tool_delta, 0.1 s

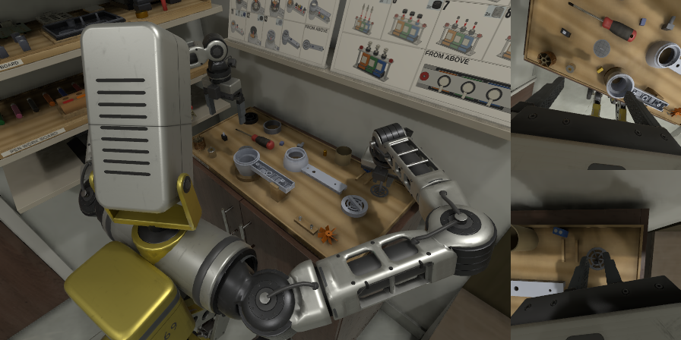R 313 619 611, 20 93 29, 82 0 -57, 26. L -132 482 804, 0 100 0, 82 0 -57, 110. Base. Camera 683, -6 67 74, 100 9 0

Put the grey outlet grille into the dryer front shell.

R500500500500500500474 B500500500
